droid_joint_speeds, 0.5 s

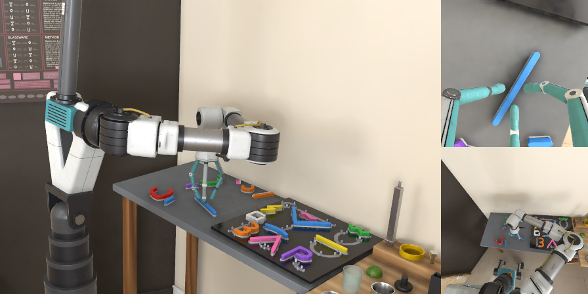R joints 93 46 -92 110 -94 87 83, 467 -124 35, -1 0 -100, -95 31 0, 36, tips 0 -25 200, 21 12 199, -21 12 200. Torso joints 266. Base. Camera -766 -1399 833, 67 66 -32, 71 -70 5

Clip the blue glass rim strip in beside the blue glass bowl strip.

[-0.06, 0.00, -0.03, 0.01, -0.08, -0.06, 0.02, 0.88, 0.000, 0.021, 0.001, -0.015, -0.009, 0.002, 0.016, -0.009, 0.000, 0.000, 0.000, 0.000, 0.000]
